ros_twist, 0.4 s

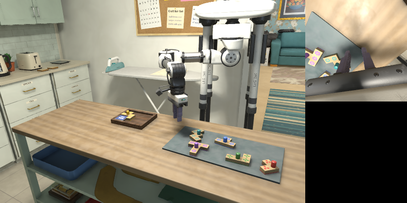R 672 -197 85, -1 -1 -100, -75 -66 1, 30. Base. Camera 1597 47 518, -87 -34 -34, -35 94 -5

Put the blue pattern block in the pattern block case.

twist: {linear: {x: 0.069, y: 0.250, z: -0.003}, angular: {x: 0.00, y: 0.00, z: 0.58}}
gripper: {position: 0.030}
cmd_vel: {linear: {x: 0.000, y: 0.000}, angular: {z: 0.000}}
